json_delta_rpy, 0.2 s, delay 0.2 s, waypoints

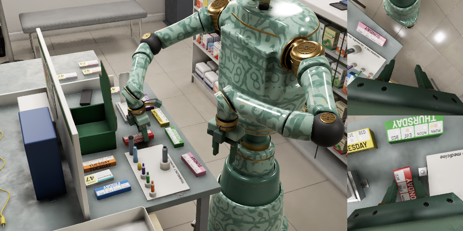R 455 -153 26, -17 0 -99, 6 100 -1, 39. L 351 243 161, -1 0 -100, -34 94 0, 54. Base. Camera 1023 1107 1023, -41 -73 -55, -87 49 1

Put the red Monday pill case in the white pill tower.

{"right": {"position": {"x": -0.2, "y": 0.5, "z": 86.7}, "rotation": {"roll": 0.1, "pitch": -0.6, "yaw": 0.1}, "grip": 0.26}, "left": {"position": {"x": -0.1, "y": 0.0, "z": 0.1}, "rotation": {"roll": 0.4, "pitch": -0.3, "yaw": 0.0}}}
